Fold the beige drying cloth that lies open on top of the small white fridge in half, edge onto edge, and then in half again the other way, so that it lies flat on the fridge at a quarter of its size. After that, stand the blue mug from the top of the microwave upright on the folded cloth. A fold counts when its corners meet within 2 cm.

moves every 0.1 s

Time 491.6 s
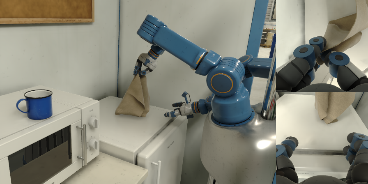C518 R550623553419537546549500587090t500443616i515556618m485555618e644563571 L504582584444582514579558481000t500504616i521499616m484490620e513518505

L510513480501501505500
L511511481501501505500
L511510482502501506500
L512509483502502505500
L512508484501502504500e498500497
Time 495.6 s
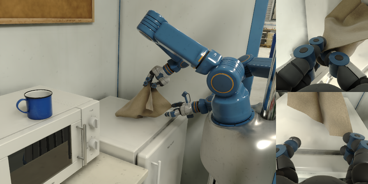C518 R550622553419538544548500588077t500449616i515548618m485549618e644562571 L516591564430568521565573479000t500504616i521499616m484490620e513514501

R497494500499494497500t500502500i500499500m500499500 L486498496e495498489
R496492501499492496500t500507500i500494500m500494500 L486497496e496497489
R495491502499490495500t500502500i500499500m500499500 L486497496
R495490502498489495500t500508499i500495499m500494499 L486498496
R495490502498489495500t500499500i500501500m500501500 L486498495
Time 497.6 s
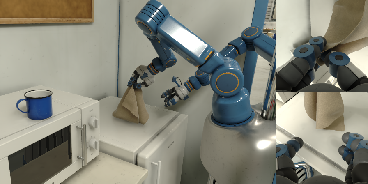C518 R542609556421562499499500600070t500453616i515546617m485545617e643527568 L497588551430568521565573479000t500504616i521499616m484490620e511506482

hold
hold
hold
hold
hold
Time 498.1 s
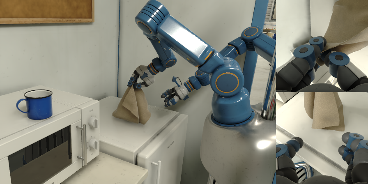C518 R542609556421562499499500600070t500453616i515546617m485545617e643527568 L497588551430568521565573479000t500504616i521499616m484490620e511506482

hold
hold
hold
hold
hold
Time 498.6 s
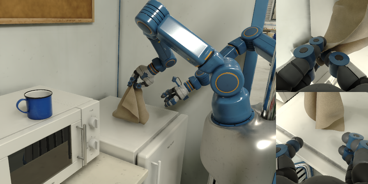C518 R542609556421562499499500600070t500453616i515546617m485545617e643527568 L497588551430568521565573479000t500504616i521499616m484490620e511506482

hold
hold
hold
hold
hold
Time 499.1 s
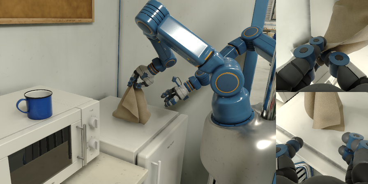C518 R542609556421562499499500600070t500453616i515546617m485545617e643527568 L497588551430568521565573479000t500504616i521499616m484490620e511506482

hold
hold
hold
hold
hold
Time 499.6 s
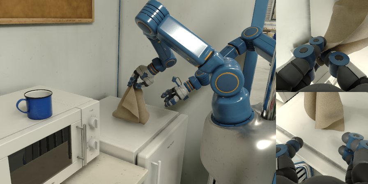C518 R542609556421562499499500600070t500453616i515546617m485545617e643527568 L497588551430568521565573479000t500504616i521499616m484490620e511506482

hold
hold
hold
hold
hold
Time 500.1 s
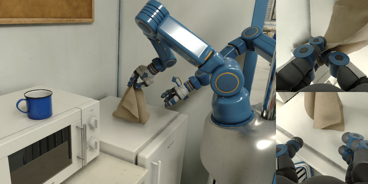C518 R542609556421562499499500600070t500453616i515546617m485545617e643527568 L497588551430568521565573479000t500504616i521499616m484490620e511506482

hold
hold
hold
hold
hold
